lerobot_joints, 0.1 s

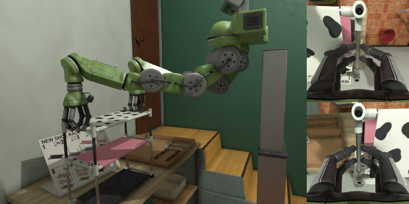R joints -34 41 50 23 121 147 67, 558 129 1154, 1 2 -100, 5 100 2, 9, tips 19 -11 146, 18 15 146, -18 15 146, -18 -11 145. L joints 35 55 31 24 55 -141 -73, 579 551 1155, 1 0 -100, 4 100 0, 9, tips 18 13 145, 18 -13 145, -18 -13 145, -18 13 146. Torso joints 822. Base. Camera -104 1192 1373, 46 -88 -14, -89 -46 -3
{"right_j1.pos": -34.1, "right_j2.pos": 40.7, "right_j3.pos": 49.7, "right_j4.pos": 23.0, "right_j5.pos": 121.0, "right_j6.pos": 147.2, "right_j7.pos": 67.4, "right_grip.pos": 7, "right_thumb_x.pos": 18.6, "right_thumb_y.pos": -10.8, "right_thumb_z.pos": 146.0, "right_index_x.pos": 18.4, "right_index_y.pos": 14.6, "right_index_z.pos": 145.6, "right_middle_x.pos": -18.4, "right_middle_y.pos": 14.7, "right_middle_z.pos": 145.8, "right_ring_x.pos": -18.4, "right_ring_y.pos": -10.8, "right_ring_z.pos": 145.3, "left_j1.pos": 35.4, "left_j2.pos": 55.0, "left_j3.pos": 31.3, "left_j4.pos": 23.7, "left_j5.pos": 54.8, "left_j6.pos": -140.9, "left_j7.pos": -73.2, "left_grip.pos": 7, "left_thumb_x.pos": 18.2, "left_thumb_y.pos": 12.7, "left_thumb_z.pos": 144.8, "left_index_x.pos": 18.4, "left_index_y.pos": -12.7, "left_index_z.pos": 145.2, "left_middle_x.pos": -18.4, "left_middle_y.pos": -13.1, "left_middle_z.pos": 145.2, "left_ring_x.pos": -18.4, "left_ring_y.pos": 12.5, "left_ring_z.pos": 145.6, "t1.pos": 822.2, "forward.pos": 0.0, "left.pos": 0.0, "turn_left.pos": 0.0}

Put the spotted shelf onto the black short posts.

{"right_j1.pos": -34.1, "right_j2.pos": 40.9, "right_j3.pos": 49.1, "right_j4.pos": 23.0, "right_j5.pos": 121.1, "right_j6.pos": 146.9, "right_j7.pos": 67.6, "right_grip.pos": 14, "right_thumb_x.pos": 18.6, "right_thumb_y.pos": -18.8, "right_thumb_z.pos": 146.0, "right_index_x.pos": 18.4, "right_index_y.pos": 20.6, "right_index_z.pos": 145.6, "right_middle_x.pos": -18.4, "right_middle_y.pos": 19.7, "right_middle_z.pos": 145.8, "right_ring_x.pos": -18.4, "right_ring_y.pos": -17.8, "right_ring_z.pos": 145.3, "left_j1.pos": 35.3, "left_j2.pos": 55.0, "left_j3.pos": 30.8, "left_j4.pos": 23.9, "left_j5.pos": 54.5, "left_j6.pos": -140.5, "left_j7.pos": -73.5, "left_grip.pos": 11, "left_thumb_x.pos": 18.2, "left_thumb_y.pos": 15.7, "left_thumb_z.pos": 144.8, "left_index_x.pos": 18.4, "left_index_y.pos": -15.7, "left_index_z.pos": 145.2, "left_middle_x.pos": -18.4, "left_middle_y.pos": -15.1, "left_middle_z.pos": 145.2, "left_ring_x.pos": -18.4, "left_ring_y.pos": 15.5, "left_ring_z.pos": 145.6, "t1.pos": 821.8, "forward.pos": 0.0, "left.pos": 0.0, "turn_left.pos": 0.0}
